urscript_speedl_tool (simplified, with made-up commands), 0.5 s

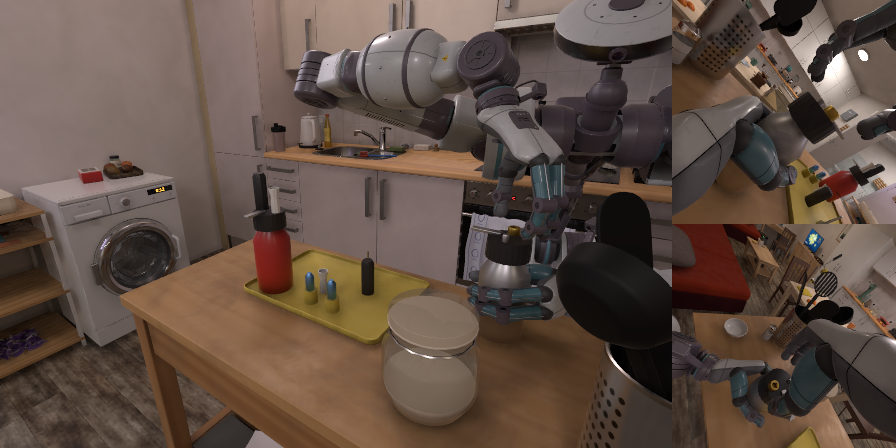R 282 196 544, -3 100 0, 13 0 -99, 75, tips 21 9 153, 30 104 155, 5 105 154. L 237 327 557, -93 8 36, 36 -1 93, 43, tips 21 -22 152, 30 -89 154, 6 -82 153. Base. Camera 409, -1 34 94, 100 3 0

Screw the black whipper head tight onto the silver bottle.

right: speedl(in_tool([-0.001, -0.012, -0.002, 0.00, -0.01, -1.40]), a=5)
right: rq_move(88)
right: set_thumb([0.002, 0.002, 0.000])
right: set_index([0.000, 0.000, 0.000])
right: set_middle([0.000, 0.000, 0.000])
left: speedl(in_tool([0.000, 0.000, 0.000, 0.00, 0.00, 0.00]), a=5)
left: rq_move(195)
left: set_thumb([0.000, 0.000, 0.000])
left: set_index([0.000, 0.000, 0.000])
left: set_middle([0.000, 0.000, 0.000])
set_base([0.000, 0.000, 0.000])
